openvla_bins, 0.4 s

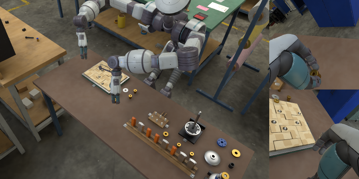R -400 -294 1771, -5 67 74, 9 74 -67, 79, tips 21 8 153, 30 108 155, 6 107 155. L -132 64 1449, -6 68 73, -18 -73 66, 15, tips 22 -39 153, 30 -74 154, 6 -75 154. Base. Camera 1243, 6 -68 -73

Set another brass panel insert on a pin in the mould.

128 128 128 128 128 128 170 128 128 128 128 128 128 128 128 128 90 71 182 128 128 128 1 128 128 128 128 128 128 128 128 128 128 128 128
